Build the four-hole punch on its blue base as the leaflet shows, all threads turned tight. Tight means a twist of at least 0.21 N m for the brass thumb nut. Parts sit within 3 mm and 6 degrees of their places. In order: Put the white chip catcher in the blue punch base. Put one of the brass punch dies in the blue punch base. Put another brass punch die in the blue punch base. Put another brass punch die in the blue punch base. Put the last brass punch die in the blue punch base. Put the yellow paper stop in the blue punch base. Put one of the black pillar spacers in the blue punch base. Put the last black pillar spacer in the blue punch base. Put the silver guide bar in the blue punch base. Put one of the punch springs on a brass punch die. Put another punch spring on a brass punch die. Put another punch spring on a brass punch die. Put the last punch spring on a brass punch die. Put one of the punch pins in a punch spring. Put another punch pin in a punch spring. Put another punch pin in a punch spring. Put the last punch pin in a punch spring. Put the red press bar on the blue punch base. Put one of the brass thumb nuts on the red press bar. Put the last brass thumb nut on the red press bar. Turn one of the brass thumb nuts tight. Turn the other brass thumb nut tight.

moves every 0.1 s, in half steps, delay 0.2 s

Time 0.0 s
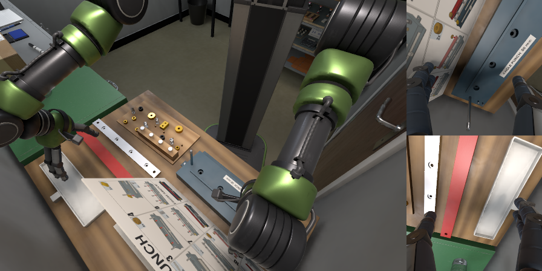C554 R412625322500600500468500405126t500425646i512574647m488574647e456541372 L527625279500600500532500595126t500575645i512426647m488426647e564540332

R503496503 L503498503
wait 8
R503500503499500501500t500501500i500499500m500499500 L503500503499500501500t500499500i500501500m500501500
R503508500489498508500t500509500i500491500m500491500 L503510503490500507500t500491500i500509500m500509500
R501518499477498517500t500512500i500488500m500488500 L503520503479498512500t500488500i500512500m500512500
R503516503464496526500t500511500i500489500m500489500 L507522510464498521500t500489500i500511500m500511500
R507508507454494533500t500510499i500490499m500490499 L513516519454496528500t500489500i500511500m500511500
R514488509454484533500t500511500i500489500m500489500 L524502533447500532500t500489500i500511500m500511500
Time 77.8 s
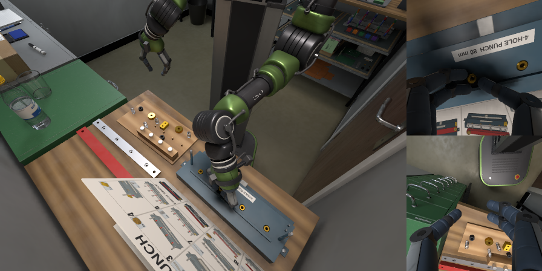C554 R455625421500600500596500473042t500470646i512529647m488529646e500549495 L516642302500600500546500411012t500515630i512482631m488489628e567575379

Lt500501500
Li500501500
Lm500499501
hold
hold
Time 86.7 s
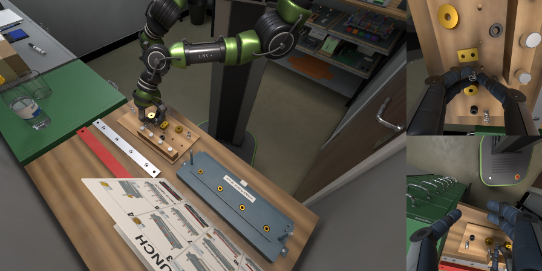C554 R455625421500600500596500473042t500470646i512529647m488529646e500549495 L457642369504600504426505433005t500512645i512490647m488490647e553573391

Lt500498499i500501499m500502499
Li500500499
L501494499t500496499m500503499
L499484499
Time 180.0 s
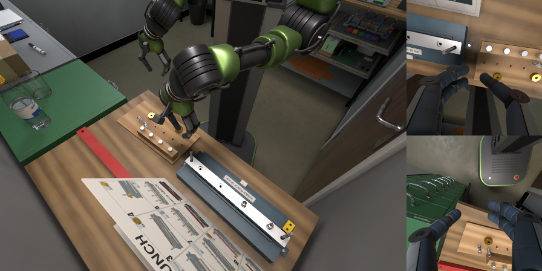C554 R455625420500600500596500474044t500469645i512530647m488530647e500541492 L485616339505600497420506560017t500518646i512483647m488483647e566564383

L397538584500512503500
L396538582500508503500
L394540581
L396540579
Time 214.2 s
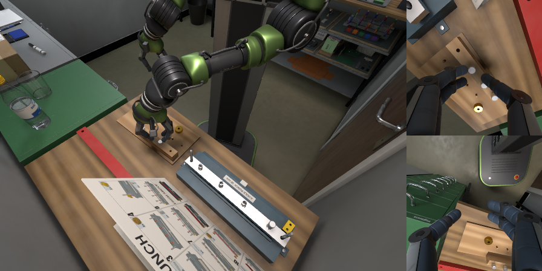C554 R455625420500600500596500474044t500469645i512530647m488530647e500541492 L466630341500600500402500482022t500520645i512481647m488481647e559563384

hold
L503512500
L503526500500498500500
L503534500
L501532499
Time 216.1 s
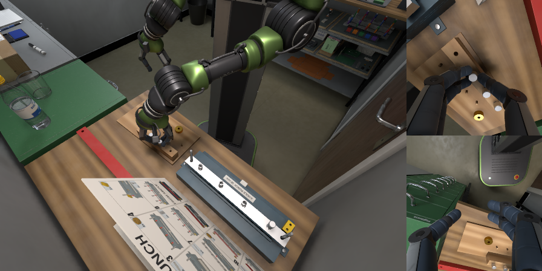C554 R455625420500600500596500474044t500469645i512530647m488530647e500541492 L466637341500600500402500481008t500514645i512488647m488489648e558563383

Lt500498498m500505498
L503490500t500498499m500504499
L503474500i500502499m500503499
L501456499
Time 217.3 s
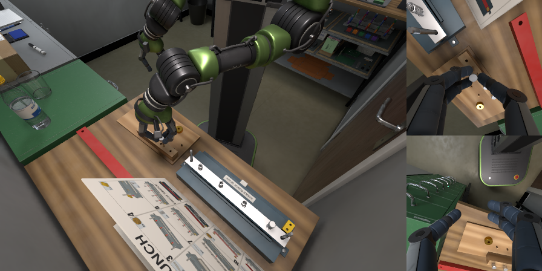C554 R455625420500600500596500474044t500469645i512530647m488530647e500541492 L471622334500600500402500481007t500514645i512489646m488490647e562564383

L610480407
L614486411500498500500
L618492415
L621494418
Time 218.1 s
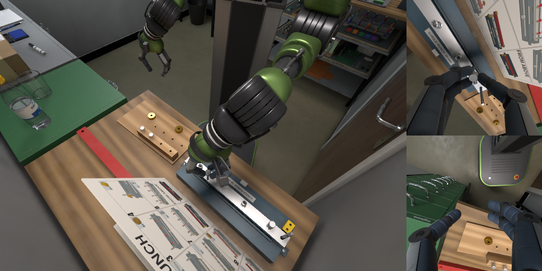C554 R455625420500600500596500474044t500469645i512530647m488530647e500541492 L508615302499600500402499478007t500514645i512489646m488490647e571565379

L588508450500506500500
L557512470
L530510485
hold
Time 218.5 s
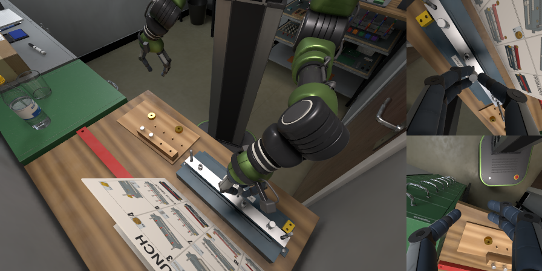C554 R455625420500600500596500474044t500469645i512530647m488530647e500541492 L526614291499600500402499481007t500514645i512489646m488490647e574564375

hold
L501500501499500499500
hold
hold
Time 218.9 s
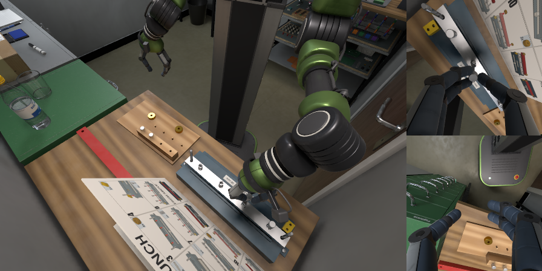C554 R455625420500600500596500474044t500469645i512530647m488530647e500541492 L530616289499600500402499482007t500514645i512489646m488490647e575564374

L501504501501500501500
L501510501504500501500
L500516500
L500520500
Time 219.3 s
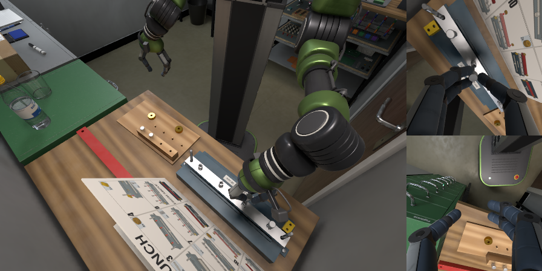C554 R455625420500600500596500474044t500469645i512530647m488530647e500541492 L530616289500600500402500482007t500514645i512489646m488490647e575564374

L501528501
L501532501
L501534504
L500532503
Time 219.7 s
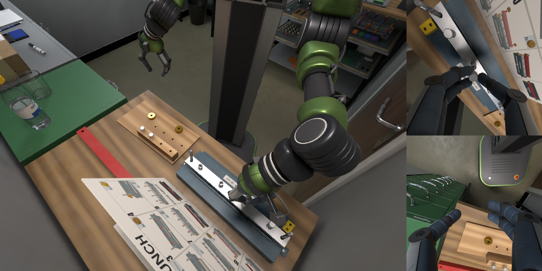C554 R455625420500600500596500474044t500469645i512530647m488530647e500541492 L530619289499600502402500482007t500514645i512489646m488490647e575564373

L500528503
L501522501
L501514501
hold
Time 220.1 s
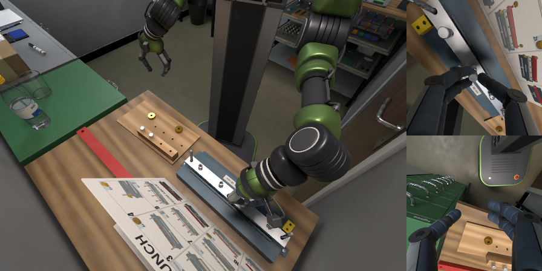C554 R455625420500600500596500474044t500469645i512530647m488530647e500541492 L530625289499600502402500482007t500514645i512489646m488490647e575564373

hold
hold
Li500501500m500501500
Lt500499500
Lt500501500i500499500m500499500
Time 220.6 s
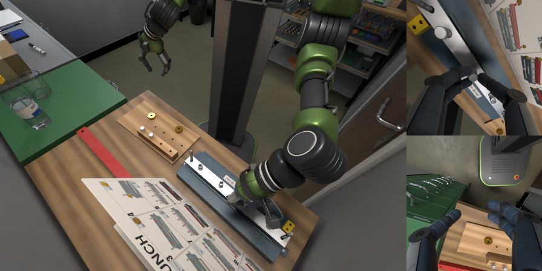C554 R455625420500600500596500474044t500469645i512530647m488530647e500541492 L530627289499600502402500482007t500514645i512489646m488490647e575564373

Lt500503500i500498500m500498500
Lt500504500i500496500m500496500
Lt500505500i500495500m500495500
Li500494500m500493500
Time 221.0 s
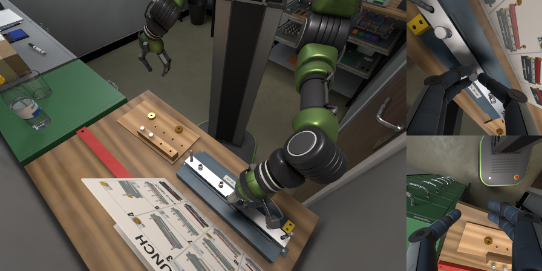C554 R455625420500600500596500474044t500469645i512530647m488530647e500541492 L530627289499600502402500482009t500515645i512488647m488489647e575564373

hold
hold
hold
hold
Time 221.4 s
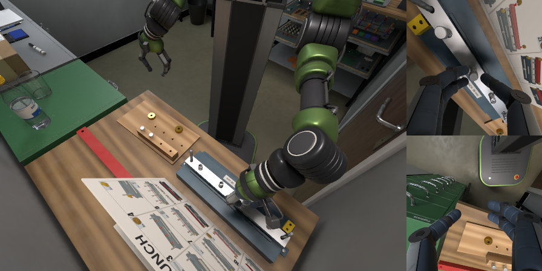C554 R455625420500600500596500474044t500469645i512530647m488530647e500541492 L530627289499600502402500482020t500519645i512482647m488483647e575564373

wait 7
L500498503
hold
hold
hold
L499480501
L493460507
L469446528
L440442553
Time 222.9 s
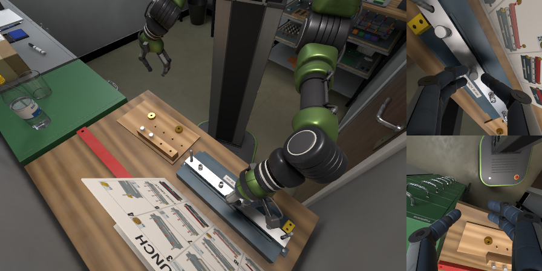C554 R455625420500600500596500474044t500469645i512530647m488530647e500541492 L530627289499600502402500482021t500520645i512481647m488481647e575564373

L413446571
L399450582
L390458585500498500500
L386468584499496501500
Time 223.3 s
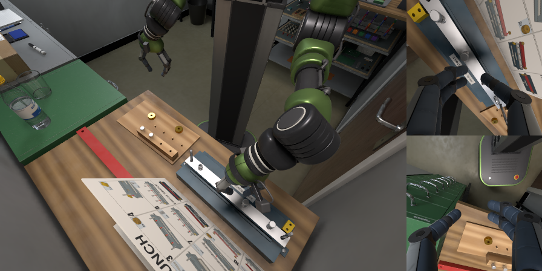C554 R455625420500600500596500474044t500469645i512530647m488530647e500541492 L524619294499600501402500482021t500520645i512481647m488481647e574565377

L383482583
L383494583500496500500
L383508583500498500500
L386522584
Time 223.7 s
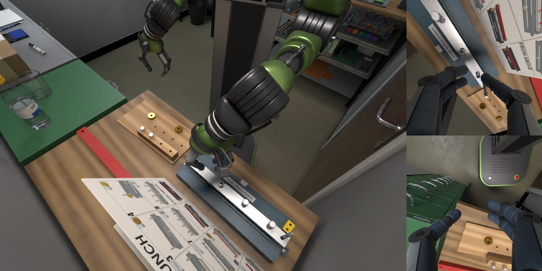C554 R455625420500600500596500474044t500469645i512530647m488530647e500541492 L504612309500600501402500480021t500520645i512481647m488481647e572565381

L389534586499502501500
L391542586499504501500
L396546591499508501500
L400548592500510500500
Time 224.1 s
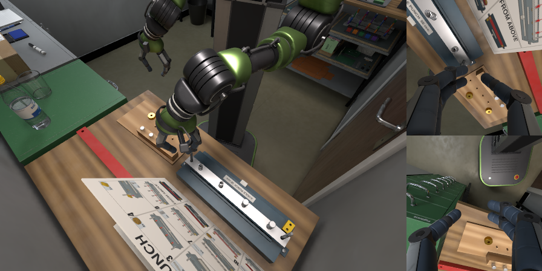C554 R455625420500600500596500474044t500469645i512530647m488530647e500541492 L485615323500600501402501480021t500520645i512481647m488481647e567565382

L403548595500512500500
L408546592500512503500
L427544577500510503500
L448540556
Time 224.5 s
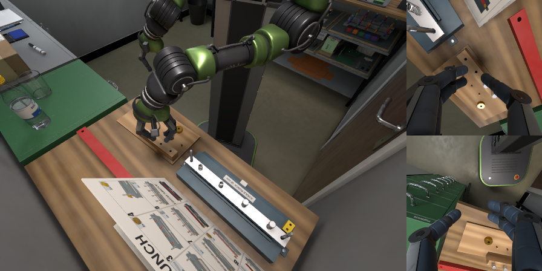C554 R455625420500600500596500474044t500469645i512530647m488530647e500541492 L468623337501600500401501485021t500520645i512481647m488481647e559563383

L473528532
L488516517500502500500
hold
hold
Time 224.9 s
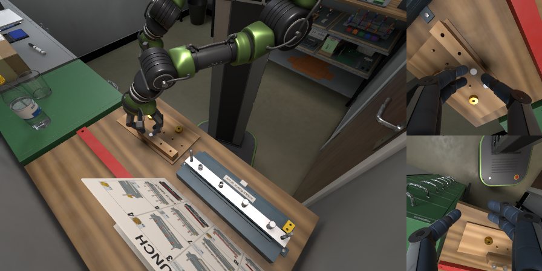C554 R455625420500600500596500474044t500469645i512530647m488530647e500541492 L458629347500600500401500489021t500520645i512481647m488481647e553561383

hold
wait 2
L504498499
hold
hold
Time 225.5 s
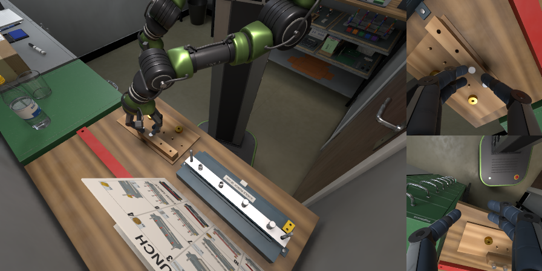C554 R455625420500600500596500474044t500469645i512530647m488530647e500541492 L457630348501600500401501489021t500520645i512481647m488481647e553561383

L501500499
hold
hold
hold
L503512500
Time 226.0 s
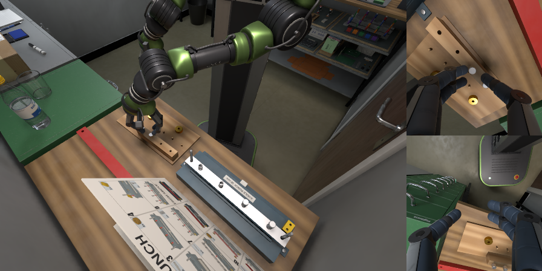C554 R455625420500600500596500474044t500469645i512530647m488530647e500541492 L457630348501600500401501489021t500520645i512481647m488481647e553561383

L503526500
L504536501
L503534500
L503524500
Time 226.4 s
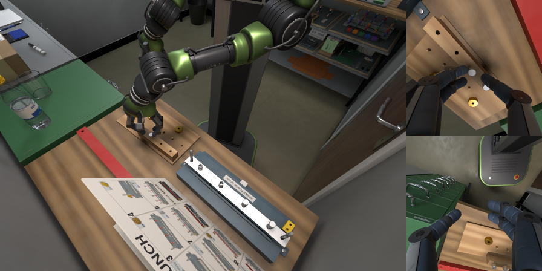C554 R455625420500600500596500474044t500469645i512530647m488530647e500541492 L457633348501600500401501489021t500520645i512481647m488481647e552561383

L503512500
hold
hold
hold
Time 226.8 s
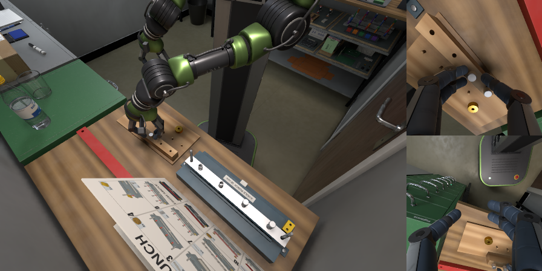C554 R455625420500600500596500474044t500469645i512530647m488530647e500541492 L457637348501600500401501489021t500520645i512481647m488481647e552561383

Lt500496500i500504500m500505499
Lt500495500i500505500m500506499
Li500505500
Lt500495500i500505500m500505500
Lt500495500i500505500m500504500
Lt500495500i500505500m500504500
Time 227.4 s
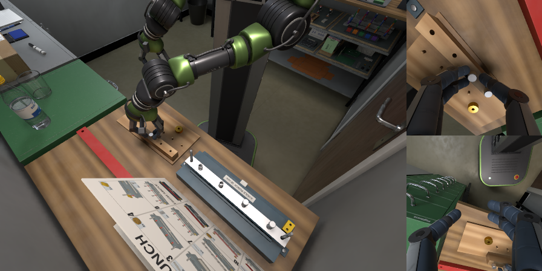C554 R455625420500600500596500474044t500469645i512530647m488530647e500541492 L457637348501600500401501489013t500516645i512485647m488486646e552561383

Lt500501500i500506500m500499500
Lt500497499i500502499m500502499
L501498501t500495497i500502498m500504498
L501484501t500496498i500500499m500503499
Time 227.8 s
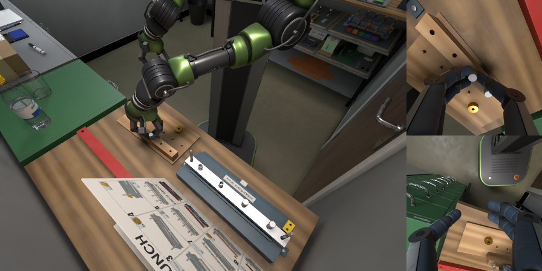C554 R455625420500600500596500474044t500469645i512530647m488530647e500541492 L457637348501600500401501489007t500513646i512489647m488488647e552561383

L501468501t500496499i500502499m500504499
L501452501i500503499
L504444496
L519438482
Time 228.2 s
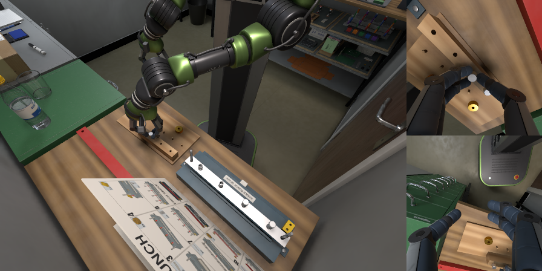C554 R455625420500600500596500474044t500469645i512530647m488530647e500541492 L457635348501600500401501489006t500512645i512489647m488488646e552561383

L534438464500498500500
L556440443
L574446425
L586452416
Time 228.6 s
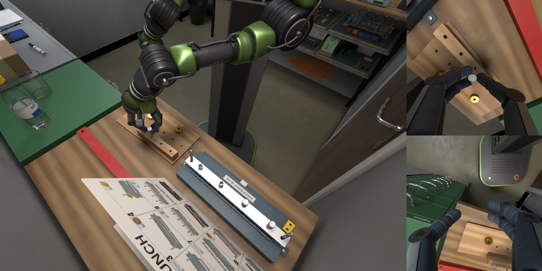C554 R455625420500600500596500474044t500469645i512530647m488530647e500541492 L458627347500600500401500489006t500512646i512489647m488488647e555562383

L593458412
L600466414500502500500t500496498i500503499
L601472415
L606478419m500504499
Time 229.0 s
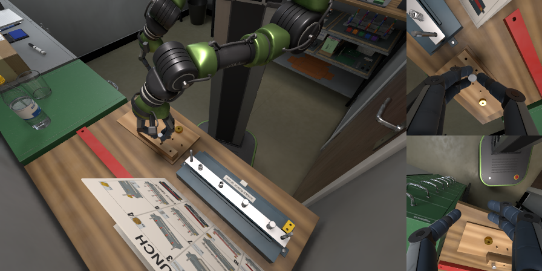C554 R455625420500600500596500474044t500469645i512530647m488530647e500541492 L472617333500600500401500489006t500512646i512489647m488488647e561564382

L607484421500502500500
L611490425
L614496428
L614500431
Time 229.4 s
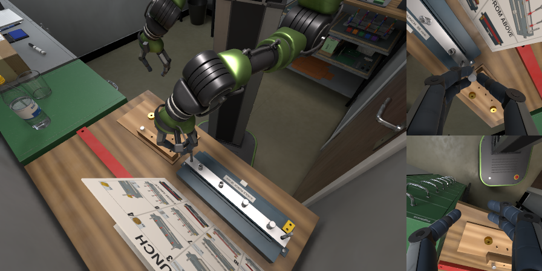C554 R455625420500600500596500474044t500469645i512530647m488530647e500541492 L486614321500600500401500489006t500512645i512489647m488488647e567565381

L611504436499498499500
L591512450
L565518467
L537516481
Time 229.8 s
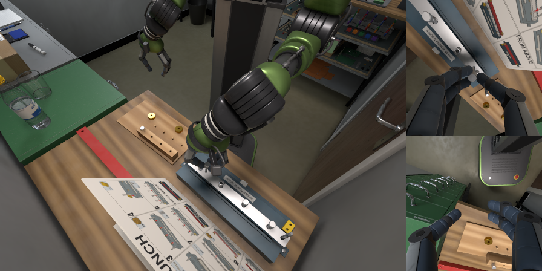C554 R455625420500600500596500474044t500469645i512530647m488530647e500541492 L506613307499600500401499490006t500512645i512489647m488488647e572565380

hold
hold
hold
L501500501500498500500
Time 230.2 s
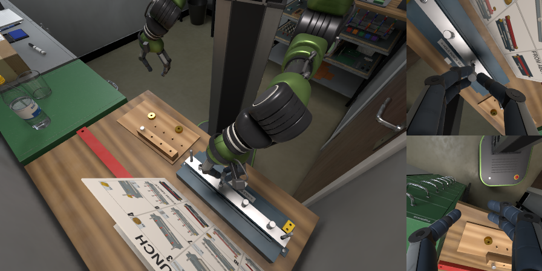C554 R455625420500600500596500474044t500469645i512530647m488530647e500541492 L515616303500600500401500489006t500512645i512489647m488488647e574565380

hold
hold
L501498501
L501498501501500499500
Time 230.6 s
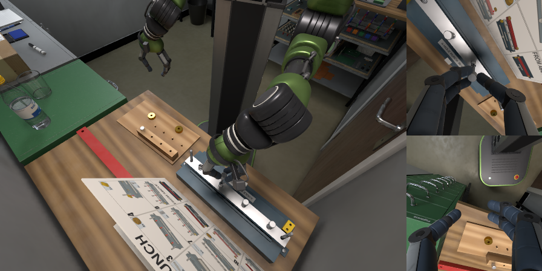C554 R455625420500600500596500474044t500469645i512530647m488530647e500541492 L515616303500600500401500488006t500512645i512489647m488488647e574565380

L499500501501500496500
L499504501503500494500m500505498
L497506500503500494500
L499506501503500494500
L499508501503500494500
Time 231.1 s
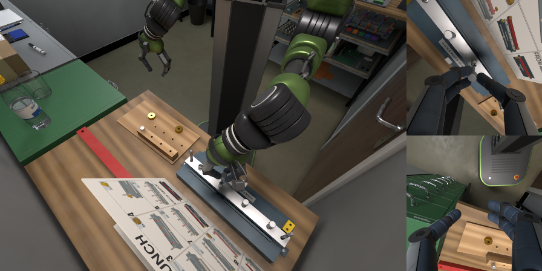C554 R455625420500600500596500474044t500469645i512530647m488530647e500541492 L515616303502600501401502488006t500512645i512489647m488488647e573565380

L499512501
L499516501
L500522500
L501528501
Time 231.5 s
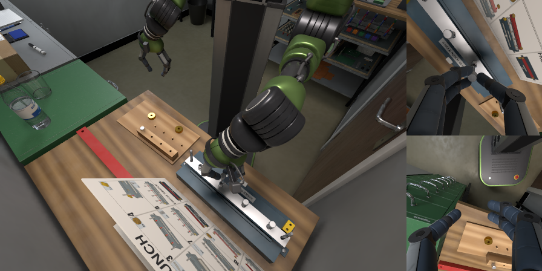C554 R455625420500600500596500474044t500469645i512530647m488530647e500541492 L514618303505600503401505488006t500512645i512489647m488489647e572565378

L501532501
L501532501499500499500
L501528501
L501522501
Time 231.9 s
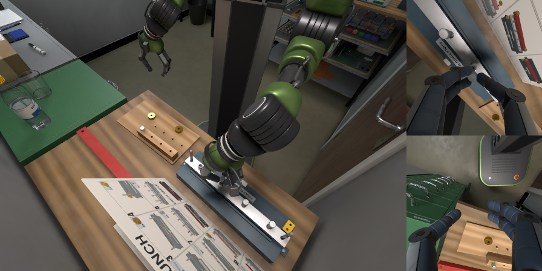C554 R455625420500600500596500474044t500469645i512530647m488530647e500541492 L514622303505600503401505488006t500512645i512489647m488489647e572565378

L501516501500500500500
hold
hold
hold
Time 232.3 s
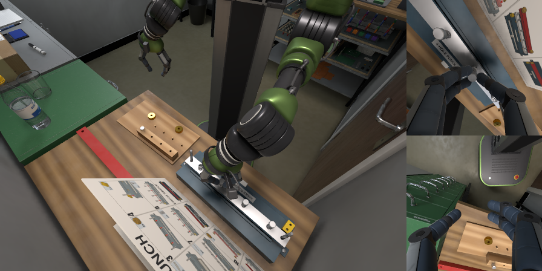C554 R455625420500600500596500474044t500469645i512530647m488530647e500541492 L514626303506600502401506488006t500512645i512489647m488489647e572565378

hold
Lt500498499i500502499m500502499
Lt500501500i500501500m500501500
Lt500502500i500498500m500498500
Lt500503500i500497500m500497500
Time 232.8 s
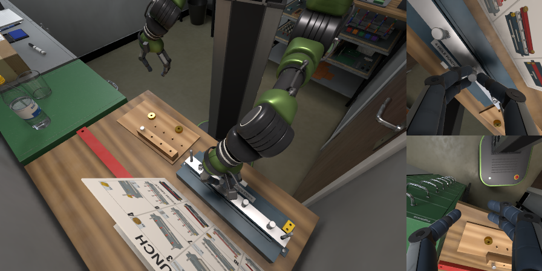C554 R455625420500600500596500474044t500469645i512530647m488530647e500541492 L514627303506600503401506488006t500512645i512489647m488488647e572565378

Lt500503500i500495500m500495500
Lt500506500i500493500m500494500
hold
hold
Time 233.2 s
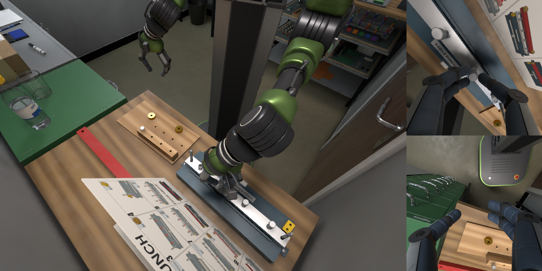C554 R455625420500600500596500474044t500469645i512530647m488530647e500541492 L514627303506600503401506488013t500516645i512486647m488485647e572565378

hold
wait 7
L501482501
L496464504
L474450519500496500500
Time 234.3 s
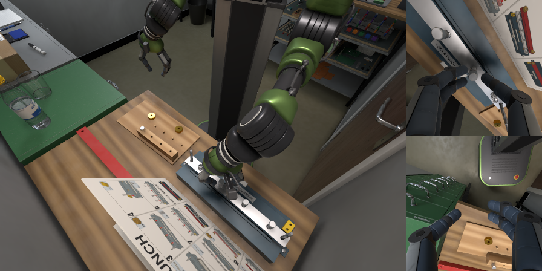C554 R455625420500600500596500474044t500469645i512530647m488530647e500541492 L514627303506600503401506488022t500520645i512481647m488481647e572565378

L447446540500492500500
L423450558499490501500
L409454570500488503500
L400464575500488503500
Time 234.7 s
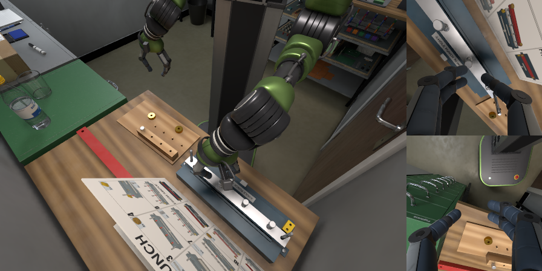C554 R455625420500600500596500474044t500469645i512530647m488530647e500541492 L510619306506600503401506486022t500520645i512481647m488481647e572565379

L397472578499490504500
L396486579
L396498582499498504500
L396512582499504504500
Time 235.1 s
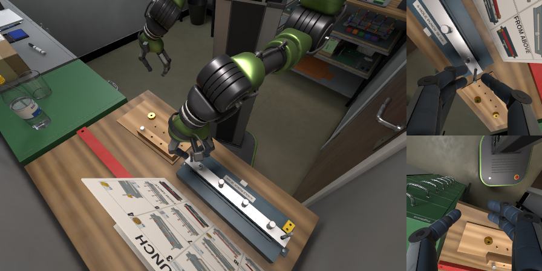C554 R455625420500600500596500474044t500469645i512530647m488530647e500541492 L493614318504600502402504480022t500520645i512481647m488481647e569565382

L399522582499508504500
L401530582499510504500
L404536582499512504500
L406540584499514504500
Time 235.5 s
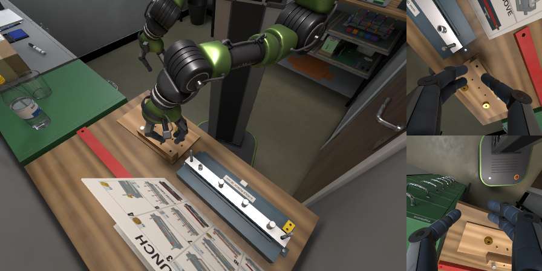C554 R455625420500600500596500474044t500469645i512530647m488530647e500541492 L476616331503600501402503482022t500520645i512481647m488481647e564564383

L406542584500516503500
L407542582500516503500
L411542578500514503500
L430542563500512503500
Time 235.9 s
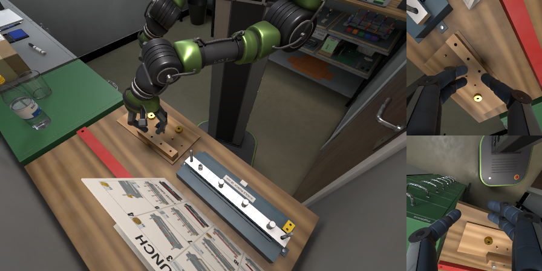C554 R455625420500600500596500474044t500469645i512530647m488530647e500541492 L460622345502600500401502490022t500520645i512481647m488481647e556562383

L453538543
L476526524500504503500
hold
hold
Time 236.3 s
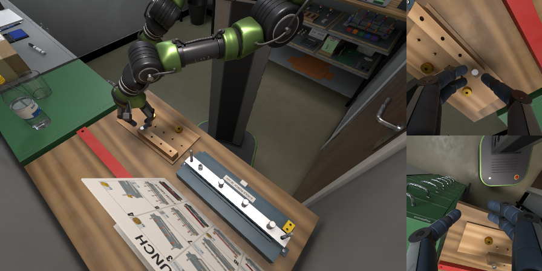C554 R454625420500600500596500474044t500469645i512530647m488530647e500541492 L449629354501600500400501496022t500520645i512481647m488481647e547559383

hold
hold
hold
L501514501
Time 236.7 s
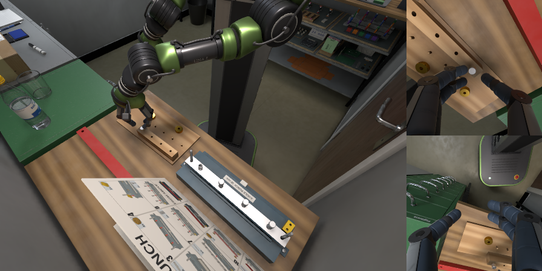C554 R455625420500600500596500474044t500469645i512530647m488530647e500541492 L448630355500600500400500496022t500520645i512481647m488481647e546559383

L503526503
L504534501
L503534500
L503524500
hold
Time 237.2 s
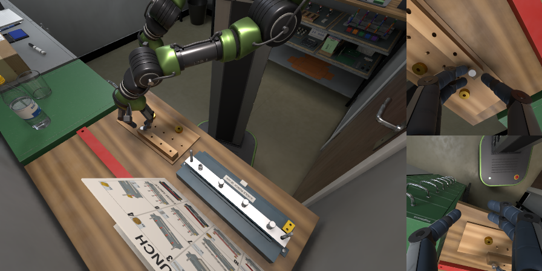C554 R455625420500600500596500474044t500469645i512530647m488530647e500541492 L448633355500600500400500496022t500520645i512481647m488481647e545558383

hold
hold
hold
Lt500496500i500505500m500505500
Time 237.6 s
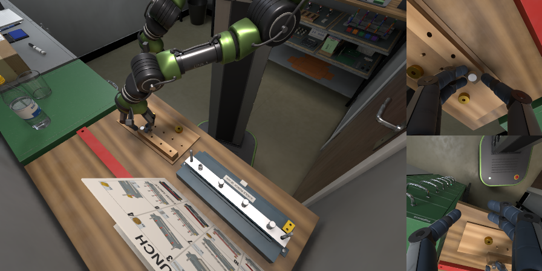C554 R455625420500600500596500474044t500469645i512530647m488530647e500541492 L448637355500600500400500496022t500520645i512481647m488481647e545558383

hold
Lt500496500i500505500m500505500
Lt500496500i500505500m500506500
Lt500496500i500505500m500505500
Lt500496500i500505500m500506500
Lt500495500i500506500m500503500
